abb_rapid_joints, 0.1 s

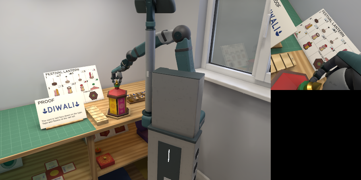R joints -88 3 118 20 0, 66 498 235, 0 4 -100, 4 100 4, 8, tips 10 31 124, 20 64 125, 7 44 69. Torso joints 568. Base. Camera -1044 -347 729, 79 49 -37, 53 -85 -1
MoveAbsJ [-87.6,2.5,118.4,19.7,-0.1], vmax, fine, tool0;
g_MoveTo 8.0;
Set_thumb [10.0,30.8,124.0];
Set_index [20.3,63.6,124.9];
Set_middle [6.8,44.1,68.7];
Set_torso [567.9];
Set_base [0.0,0.0,0.0];

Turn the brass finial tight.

g_MoveTo 0.0;
Set_thumb [18.1,42.2,120.3];
Set_index [17.2,53.2,121.7];
Set_middle [6.8,44.1,69.7];
Set_base [0.2,0.0,0.0];
